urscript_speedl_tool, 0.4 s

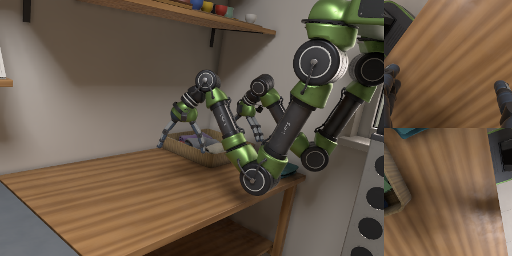R 258 342 1397, 3 100 -2, 56 -3 -83, 126, tips 0 -103 127, 12 100 130, -12 100 130. L 10 340 1130, 5 100 -5, -100 5 8, 126, tips 0 75 146, 12 -74 147, -12 -74 147. Base. Camera 533, 3 23 97, 99 -13 0

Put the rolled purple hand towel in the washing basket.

speedl(in_tool([-0.121, 0.042, 0.008, 0.01, 0.00, -0.19]), a=5) # right
rq_move(0) # right
set_thumb([0.000, 0.000, 0.000]) # right
set_index([0.000, 0.000, 0.000]) # right
set_middle([0.000, 0.000, 0.000]) # right
speedl(in_tool([0.001, 0.000, 0.000, 0.00, 0.00, 0.00]), a=5) # left
rq_move(0) # left
set_thumb([0.000, 0.000, 0.000]) # left
set_index([0.000, 0.000, 0.000]) # left
set_middle([0.000, 0.000, 0.000]) # left
set_base([0.000, 0.000, 0.000])
